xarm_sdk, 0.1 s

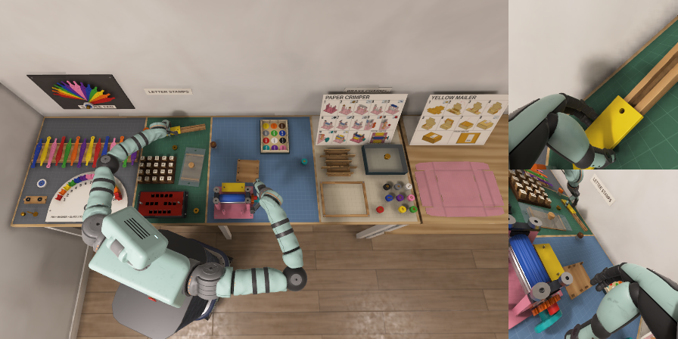R 488 -269 198, 0 0 -100, 77 64 0, 69, tips 13 -1 105, 20 80 105, 5 80 105. L 690 350 21, 0 -1 -100, -85 -53 1, 43, tips 13 -11 104, 20 -67 105, 5 -67 105. Base. Camera 136 -381 1420, 34 13 -93, 37 -93 0
right.set_servo_cartesian([487.7, -269.1, 198.0, 179.9, 0.2, 130.0])
right.set_gripper_position(728)
right.move_thumb(12.8, -1.4, 104.7)
right.move_index(19.9, 80.3, 105.3)
right.move_middle(5.1, 80.0, 105.1)
left.set_servo_cartesian([690.2, 349.9, 21.4, 179.6, -0.3, -58.2])
left.set_gripper_position(452)
left.move_thumb(12.8, -11.2, 104.5)
left.move_index(20.0, -66.8, 105.3)
left.move_middle(5.3, -66.6, 105.0)
base.move(0.0, 0.0, 0.0)

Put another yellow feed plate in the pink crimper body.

right.set_servo_cartesian([487.4, -269.3, 198.0, 179.9, 0.2, 130.0])
right.move_thumb(12.5, -1.8, 104.8)
right.move_index(19.8, 80.2, 105.3)
right.move_middle(5.2, 80.2, 105.1)
left.set_servo_cartesian([689.7, 349.5, 33.8, 179.6, -0.3, -58.2])
left.set_gripper_position(293)
left.move_thumb(13.7, -32.0, 100.4)
left.move_index(19.0, -55.4, 103.3)
left.move_middle(4.8, -55.1, 102.0)
base.move(0.0, -0.1, 0.0)
